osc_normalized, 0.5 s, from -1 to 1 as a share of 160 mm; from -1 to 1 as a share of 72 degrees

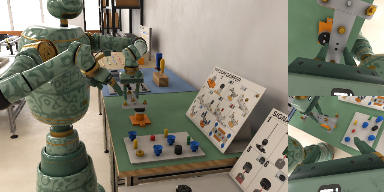R 381 -252 240, 31 57 -76, 87 -49 0, 110. L 408 -18 135, -2 -1 -100, -91 -40 2, 48. Base. Camera 726 -1227 555, -19 93 -32, 98 21 0

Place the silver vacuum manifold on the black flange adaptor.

[0.000, 0.000, 0.000, 0.000, 0.000, 0.000, -1.00, 0.224, 0.103, -0.062, 0.002, -0.006, 0.000, 0.31, 0.000, 0.000, 0.000]
